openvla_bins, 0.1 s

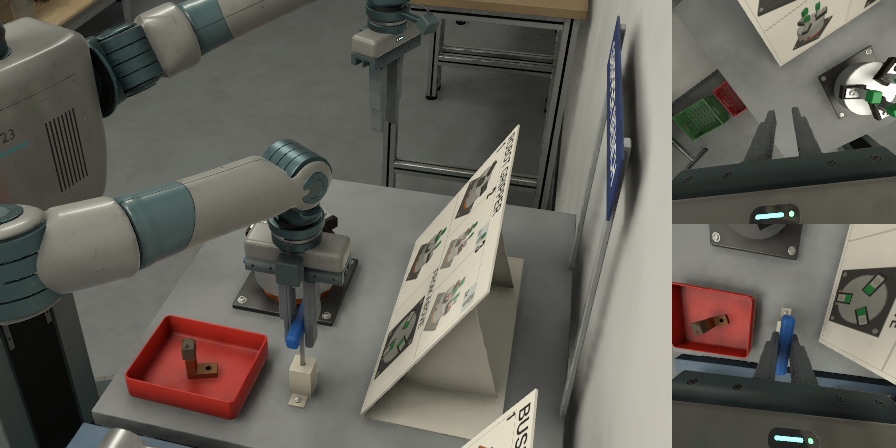R -48 151 1102, 0 81 59, 97 15 -22, 17. L 83 -177 1359, 1 81 58, -62 46 -63, 28. Base. Camera 877, 0 -81 -58

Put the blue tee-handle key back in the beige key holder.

128 128 128 128 128 128 100 128 128 128 128 128 128 55 128 128 128
